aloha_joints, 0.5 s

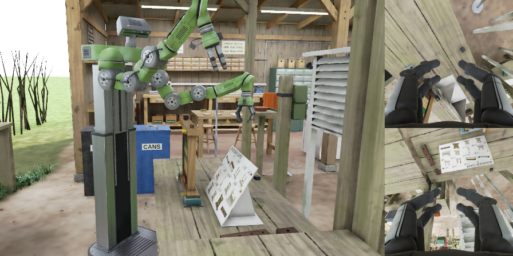R joints 3 87 34 14 126 157 -3, 701 -176 1388, 31 20 -93, -50 87 2, 31, tips 18 -24 147, 18 23 147, -18 24 146, -18 -24 147. L joints 27 32 65 16 119 148 -79, 573 449 1073, -1 0 -100, 99 15 -1, 34, tips 19 25 146, 18 -25 147, -18 -25 147, -18 25 147. Torso joints 742. Base. Camera 1295 -1361 1364, -52 84 -18, 85 52 1
[0.473, 0.564, 1.131, 0.273, 2.084, 2.586, -1.378, 0.27, 0.019, 0.025, 0.146, 0.018, -0.025, 0.147, -0.018, -0.025, 0.147, -0.018, 0.025, 0.147, 0.054, 1.520, 0.589, 0.241, 2.200, 2.738, -0.045, 0.24, 0.018, -0.024, 0.147, 0.018, 0.023, 0.147, -0.018, 0.024, 0.146, -0.018, -0.024, 0.147, 0.742, 0.000, 0.000, 0.000]

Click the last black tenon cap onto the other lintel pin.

[0.476, 0.554, 1.146, 0.273, 2.081, 2.591, -1.384, 0.27, 0.019, 0.025, 0.146, 0.018, -0.025, 0.147, -0.018, -0.025, 0.147, -0.018, 0.026, 0.146, 0.054, 1.509, 0.614, 0.232, 2.193, 2.746, -0.052, 0.24, 0.018, -0.024, 0.147, 0.018, 0.023, 0.147, -0.018, 0.023, 0.146, -0.018, -0.024, 0.147, 0.742, 0.028, 0.002, -0.017]
